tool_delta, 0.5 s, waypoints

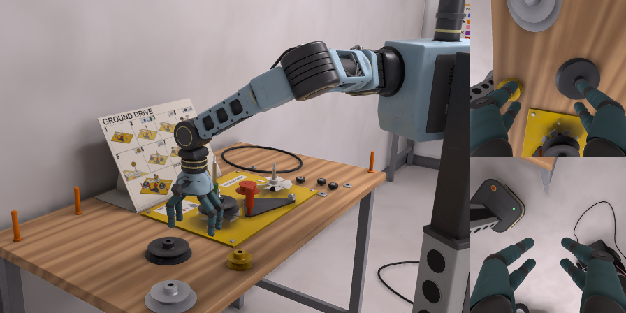R 745 442 1703, 0 100 0, 27 0 96, 39, tips 19 -28 131, 19 28 131, -19 28 131, -19 -28 131. L -84 505 1071, 1 100 0, -91 0 41, 87, tips 19 52 131, 19 -52 131, -19 -52 131, -19 52 131. Base. Camera 608, 1 30 95, 100 -2 0

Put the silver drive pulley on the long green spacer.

R500499499i500500500m500500500r500499500 L662470547500501500501t500500500i500500500m500500500r500500500
